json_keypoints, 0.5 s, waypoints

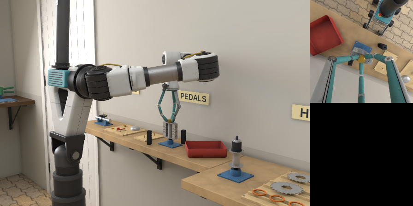R 492 -136 128, 0 0 -100, 12 99 0, 21, tips 0 -16 199, 15 8 199, -16 9 199. Camera -689 -1216 469, 70 70 -16, 71 -71 0
{"arm": {"points": [492.7, -135.9, 248.0, 489.8, -155.9, 127.9, 494.8, -115.3, 128.0], "thumb": [0.0, -15.6, 198.8], "index": [14.5, 8.5, 198.7], "middle": [-15.7, 8.9, 199.3]}}

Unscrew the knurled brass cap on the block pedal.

{"arm": {"points": [493.3, -134.9, 248.5, 496.2, -146.7, 128.5, 489.3, -122.6, 128.5], "thumb": [0.0, 2.5, 191.5], "index": [-8.7, -4.1, 188.5], "middle": [9.6, -4.6, 187.9]}}
